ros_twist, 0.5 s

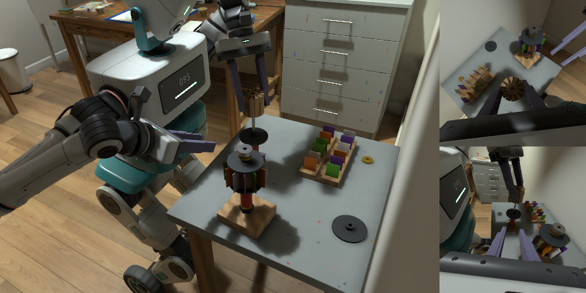R 306 -158 184, 21 81 -54, 97 -25 0, 36. L 353 9 209, 34 -30 -89, -66 -75 0, 54. Base. Camera 686 -653 652, -44 65 -61, 86 51 -7

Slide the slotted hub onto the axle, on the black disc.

right_twist: {linear: {x: 0.000, y: 0.000, z: 0.000}, angular: {x: 0.00, y: 0.00, z: 0.00}}
right_gripper: {position: 0.036}
left_twist: {linear: {x: -0.002, y: 0.002, z: -0.029}, angular: {x: -0.03, y: -0.03, z: 0.00}}
left_gripper: {position: 0.044}
cmd_vel: {linear: {x: 0.000, y: 0.000}, angular: {z: 0.000}}
